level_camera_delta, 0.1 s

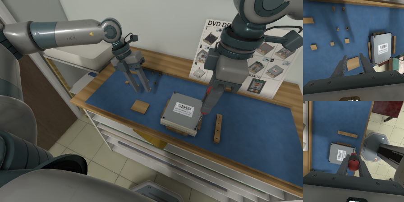R 162 304 244, 0 100 0, -33 0 -94, 32. L -43 430 431, 37 92 -16, 84 -40 -38, 50. Camera 509, 0 77 64, 100 0 0

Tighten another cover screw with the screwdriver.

R501500497500422500491 L500500500
